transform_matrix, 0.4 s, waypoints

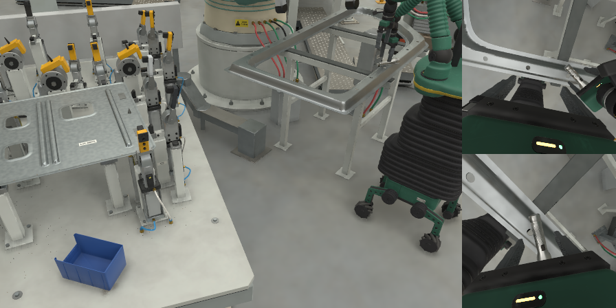R 469 -189 389, -1 0 -100, 85 -52 -1, 75. L 451 -23 537, 0 0 -100, 0 -100 0, 110. Base. Camera -419 2345 1442, 53 -60 -59, -75 -66 0
right matrix: 0.519 0.855 -0.009 0.469 0.855 -0.519 0.000 -0.189 -0.005 -0.007 -1.000 0.389; gripper: 0.075
left matrix: 1.000 0.000 -0.002 0.451 0.000 -1.000 0.002 -0.023 -0.002 -0.002 -1.000 0.537; gripper: 0.110
base: 0.000 0.000 0.000

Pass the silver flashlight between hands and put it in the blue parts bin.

right matrix: 0.519 0.855 -0.003 0.470 0.855 -0.519 0.001 -0.186 -0.001 -0.003 -1.000 0.346
left matrix: 1.000 0.000 -0.001 0.450 0.000 -1.000 0.001 -0.023 -0.001 -0.001 -1.000 0.537
